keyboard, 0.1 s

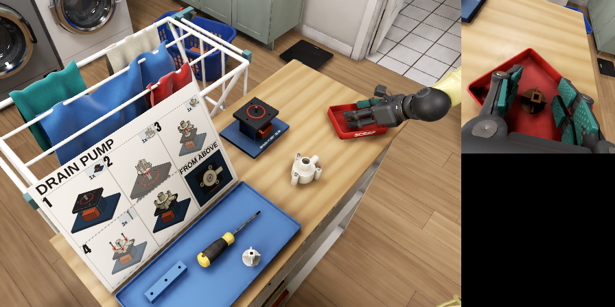R 389 778 785, -48 68 55, 74 -1 67, 58. Camera 817, 0 78 63, 100 0 0

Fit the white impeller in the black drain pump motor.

> d1 r14 s3
